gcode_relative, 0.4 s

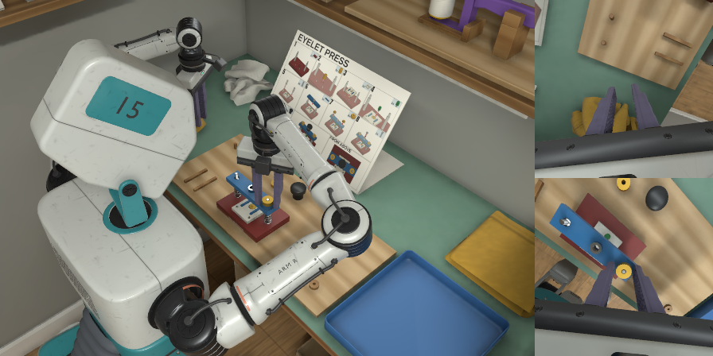R 396 -14 116, 0 1 -100, 54 -84 -1, 34. L 453 343 126, 0 0 -100, -87 -50 0, 28. Base. Camera -177 -689 1031, 47 55 -69, 76 -65 -1

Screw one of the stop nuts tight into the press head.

T1 G91 G1 X0.0 Y0.0 Z0.0 A0.0 B0.0 C0.2 S0.2
